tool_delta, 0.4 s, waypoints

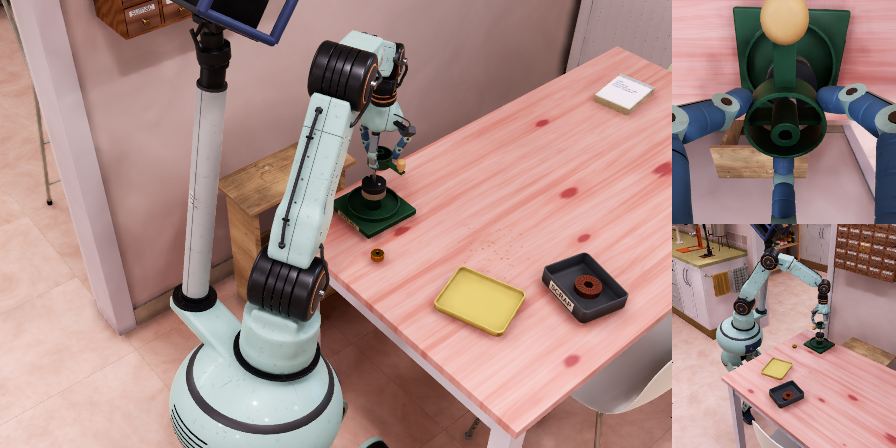R 106 1145 1499, 1 100 0, -99 0 -16, 52, tips 0 -33 146, 30 17 146, -30 17 147. Base. Camera 2056, 0 67 74, 100 0 0

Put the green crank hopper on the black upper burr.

R496509500499500500485t500510497i485492495m515492495 B500500500
